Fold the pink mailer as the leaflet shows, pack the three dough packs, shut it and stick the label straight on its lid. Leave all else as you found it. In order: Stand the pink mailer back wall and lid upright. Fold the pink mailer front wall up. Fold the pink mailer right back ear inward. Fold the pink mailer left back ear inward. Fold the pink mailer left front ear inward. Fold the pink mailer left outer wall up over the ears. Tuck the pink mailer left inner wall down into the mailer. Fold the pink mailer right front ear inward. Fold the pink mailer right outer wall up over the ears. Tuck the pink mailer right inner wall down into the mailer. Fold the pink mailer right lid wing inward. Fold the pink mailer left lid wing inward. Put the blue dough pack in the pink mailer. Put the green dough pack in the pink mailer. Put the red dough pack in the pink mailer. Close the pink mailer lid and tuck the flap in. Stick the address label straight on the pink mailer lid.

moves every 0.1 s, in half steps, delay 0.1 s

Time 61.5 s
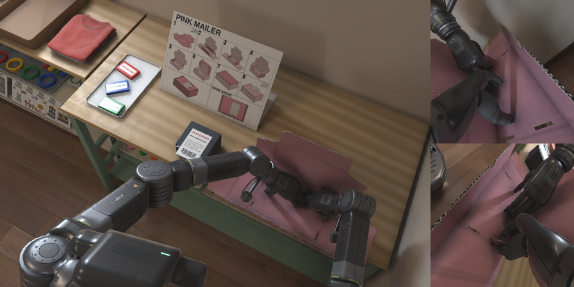C558 R588790367533594507421524557024t510532624i519545618m503598624r489544610l474574610e571742281 L556792381509598517410501544082t514501624i520404625m504404625r488403622l473403606e464723359

R504530498487504491500m502501502r501494495l496504499 Li504504502
Rm502500503r501493494l495504498
Rm502499503 Lt507497501i504505502r500498499
Rl496502499 Lr500497499
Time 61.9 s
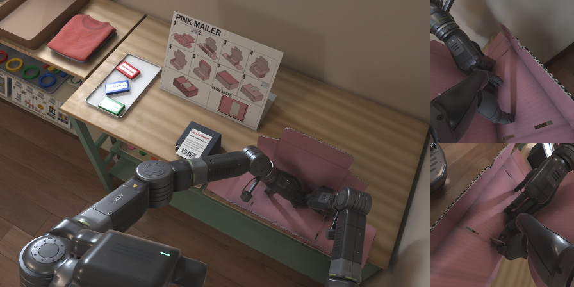C558 R588789368536593505423527557023t510532624i519545618m504596624r489542608l474575609e571742282 L556792381509598516410501544082t514500625i521403626m504404625r487405622l473403606e464723359

Rr501494495 Lt507498501i504506501
L492528495t507500501i504504501m500498500r500494499l500499499
L489498491t507501500i504504500
L485460485m500499500r500493499l500499500
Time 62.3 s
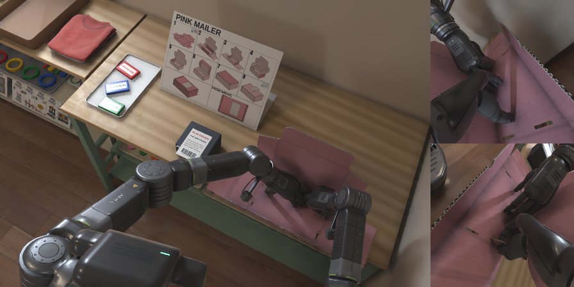C558 R588789368536593505422527557023t510532624i519545618m504595624r489542607l474575608e571742282 L556792381509598516410501544081t514500625i521403626m504403625r487405622l473403606e464723360

L487426485t502503499l500499500
L489408489t496503500i498497500
L489410489t494503500i497496500r500501500e469450534
L485414491498498500500r500503501
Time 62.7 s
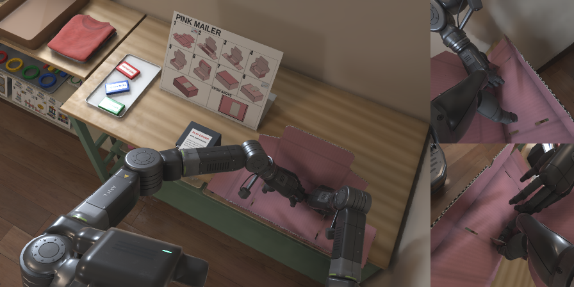C558 R588789368536593505422527557023t510532624i519545618m505595624r489542607l474575608e571742282 L553780378507598516410499545083t520503625i524406626m504402625r487399621l473402606e456718366

L460436495488492501500i498498499
R509532491 L430462501476484502500t499500499
L413476506470478502500
L413480506470478500500
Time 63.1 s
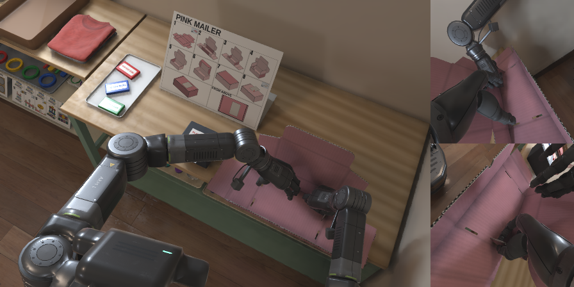C558 R588789368536593505422527557023t510532624i519545618m505595624r489541607l474575608e571742282 L545766377507599509408502539086t515504625i521402625m504402625r487401622l473403606e445712373

L419482510472476500500e409498513
L427488517474474502500
L441496532478472504500
L455506543482470505500
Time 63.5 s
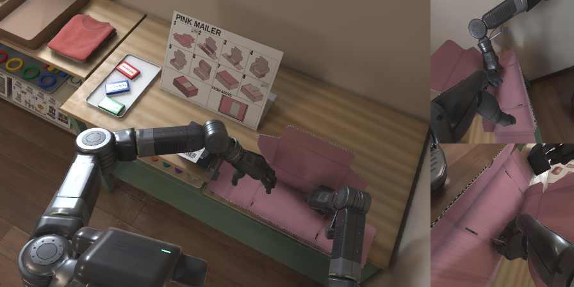C558 R588789368537593505423527557023t510532624i519545618m505595624r489541607l474575608e571742282 L527762378507599491403509521087t515504624i521402625m504402625r487402622l473403606e426712375

L462510551484468505500
L462510553484466505500
L464508551486466503500
L466508548486470503500
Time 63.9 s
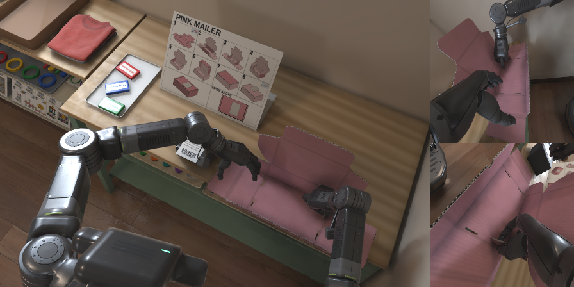C558 R588789368537593505423527557023t510532624i519545618m505595624r489541607l474575608e571742282 L518763386508598481400507498087t515504624i521402625m504402625r487402622l473403606e417712375

L480506531492482503500
L493504514
hold
L504500500500500500500
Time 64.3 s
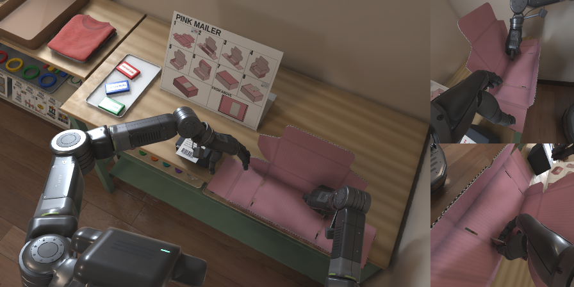C558 R588789368537593505423527557023t510532624i519545618m505594624r489541607l474575608e571742282 L513764393509596475402505483087t515504624i521402625m504402625r487402622l473403606e413713374

L504500502498498500500t500496500i500504500m500503500r500502500l500503501
L505504512494486498500t500490500i500510500m500508500r500507500l500508503e494498500
L508508523488474495500t500487500i500513500m500512500r500511500l500512503e494500500
L510510529486466493500t500487500i500513500m500512500r500511500l499512501
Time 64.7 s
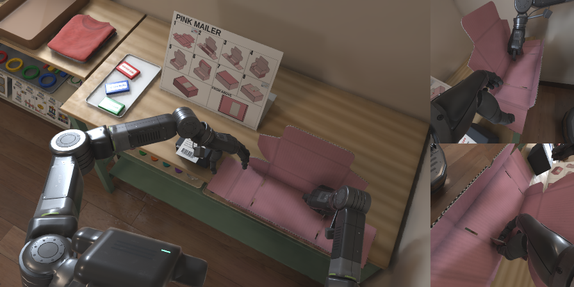C558 R588789368537593505423527557023t510532624i519545618m505594624r489541607l474575608e571742282 L513764394512596474403506477074t515497624i521409625m504408625r488406622l473411609e413712374

L510510529484466493500t500488500i500513500m500512500r500511500
L510512529484466493500t500489500i500512500m500512500r500512500l499504498
L508512529486466493500t500490500i500512500m500512500r500512500l500506499
L508510527486464493500t500491500i500512500m500512500r500512500l500511500
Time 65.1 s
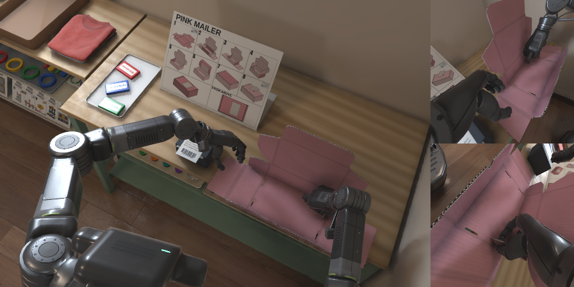C558 R588789368537593505423527557023t510532624i519545618m505594624r489541607l474575608e571742282 L515766399525591468412507454043t515483624i521426625m504424625r488422622l472422609e412714374

L508510527486466493500t500491500i500505500m500505500r500511500l500506500
L510510527486466493500t500496500i500504500m500506500r500506500l500505500
L510512527486466493500t500497500r500504500l500503500
L510510527485466491500t500501500i500501500m500501500
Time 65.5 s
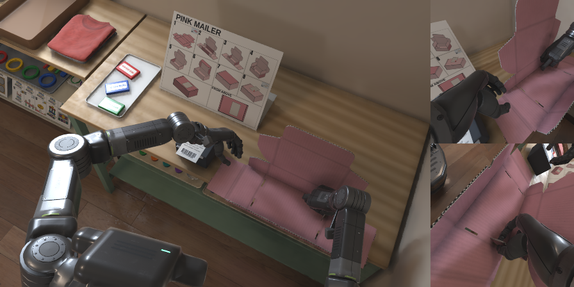C558 R588789368537593505423527557023t510532624i519545618m505594624r489541607l474575608e571742282 L516768405537587467426506433025t515474624i521434625m504433626r488433622l472431609e411715373

L510512527484466493500t501493498i500504499m500502499e502500500
L510510527486464493500t500498500i500501500m500501500
L514512527488468493500t500497500i500502500m500502500
L535526537490478495500t501492498i500504499m500503499
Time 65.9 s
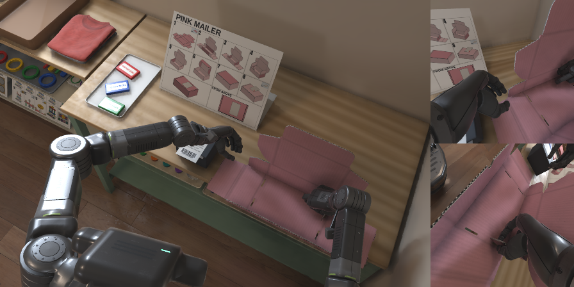C558 R588789368537593505423527557023t510532624i519545618m505594624r489541607l474575608e571742282 L518769410550581469445502416019t515470624i521437625m504435625r488435622l472433609e411716373

L555542544494488498500t500500501i500499500m500499500
L560550523m500499500
L550552498
L543550483t500502500
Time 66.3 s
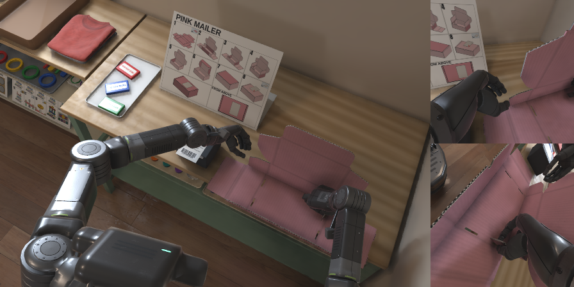C558 R588789368537593505423527557023t510532624i519545618m505594624r489541607l473575608e571742282 L528778416554578470452500413019t515470625i521436625m504436625r488435622l472433609e422721372

L536546479502502502500
L516532469500514502500
L493512463500528500500
L481500462500534500500
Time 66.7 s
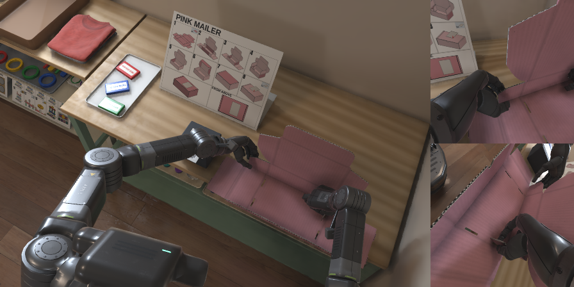C558 R588789368537593505423527557023t510532624i519545618m505594624r489541607l473575608e571742282 L533785410552579467446500416020t515471624i521436625m504436625r488435622l472433609e429726370

L485498463500536500500
L496498470500538500500
L504500476500538500500
L510500479500538500500i500503500
